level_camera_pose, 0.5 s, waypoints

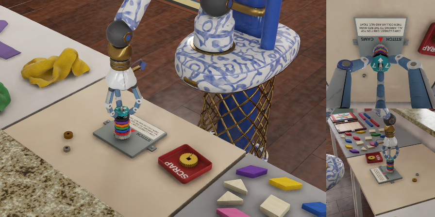R -111 862 1255, -1 100 -1, 32 0 -95, 42, tips 0 -29 146, 25 14 146, -25 15 146. Base. Camera 980, 1 56 83, 100 -2 0
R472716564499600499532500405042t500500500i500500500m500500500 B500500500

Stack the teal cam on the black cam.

R472717564499600499532500405050t500495500i505503501m495503501
